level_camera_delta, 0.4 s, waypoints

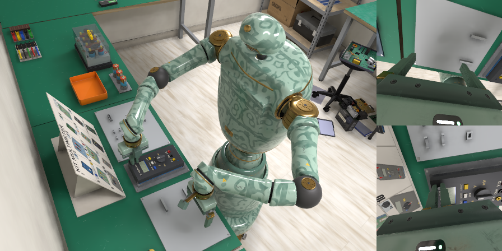R -136 1090 793, 0 100 0, 83 0 55, 8. L 117 1026 549, 0 100 0, -48 0 88, 110. Base. Camera 1953, 6 73 68, 100 -8 0

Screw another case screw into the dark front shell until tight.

R500501500500460500511 L500500500500500500500 B500500500
